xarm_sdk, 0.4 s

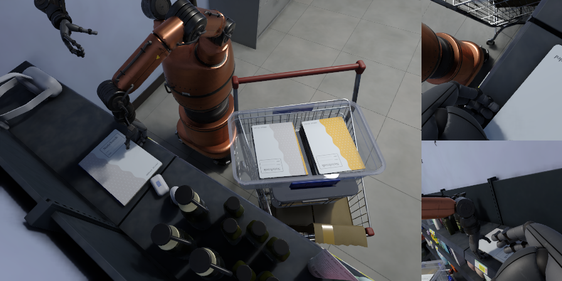R 433 -91 1264, -35 84 -40, 91 40 5, 81, tips 13 -10 103, 18 89 104, 3 90 105, -11 90 102. L 605 203 1063, 65 -3 -76, 76 -4 65, 41, tips 13 -13 104, 18 -66 105, 4 -67 105, -10 -68 101. Camera 736 710 1757, -36 -36 -86, -57 81 -10
right.set_servo_cartesian([433.4, -90.5, 1264.3, 172.6, -65.9, 120.6])
right.set_gripper_position(850)
right.move_thumb(12.5, -10.4, 103.3)
right.move_index(17.7, 89.0, 104.3)
right.move_middle(3.3, 89.7, 105.3)
right.move_ring(-10.5, 89.9, 102.2)
left.set_servo_cartesian([605.4, 202.8, 1062.8, 139.5, -0.3, 87.2])
left.set_gripper_position(435)
left.move_thumb(12.6, -12.6, 104.3)
left.move_index(18.0, -65.9, 105.4)
left.move_middle(3.8, -66.9, 105.1)
left.move_ring(-10.4, -67.8, 101.5)

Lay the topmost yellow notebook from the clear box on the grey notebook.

right.set_servo_cartesian([433.2, -90.5, 1264.4, 172.6, -65.9, 120.7])
right.move_index(17.8, 89.0, 104.3)
right.move_ring(-10.6, 89.9, 102.2)
left.set_servo_cartesian([594.5, 203.1, 1081.7, 137.2, 0.1, 87.3])
left.set_gripper_position(433)
left.move_thumb(12.1, -12.1, 104.2)
left.move_index(18.1, -65.7, 105.4)
left.move_middle(4.1, -66.4, 105.1)
left.move_ring(-10.4, -65.8, 102.5)
